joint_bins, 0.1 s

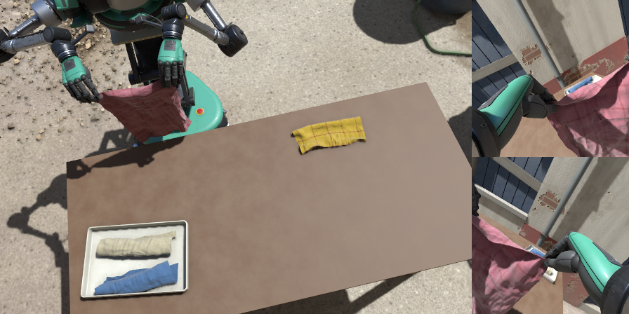R joints 90 65 -58 131 50 -66 64, 521 -130 1160, 49 25 -83, 84 9 53, 0, tips 15 42 126, 22 53 126, 4 47 126, -13 47 122, -28 49 109. L joints 59 28 -23 128 30 -91 41, 528 93 1160, 48 -26 -84, -85 10 -52, 0, tips 15 -38 126, 20 -52 126, 4 -51 126, -13 -46 122, -27 -49 109. Torso joints 229. Base. Camera 1298 234 2154, -42 2 -91, 20 98 -7

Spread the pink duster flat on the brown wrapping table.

128 128 128 128 128 128 128 0 128 128 128 128 128 128 128 128 128 128 128 128 128 128 128 128 128 128 128 128 128 128 0 128 128 128 128 128 128 128 128 128 128 128 128 128 128 128 128 128 128 128
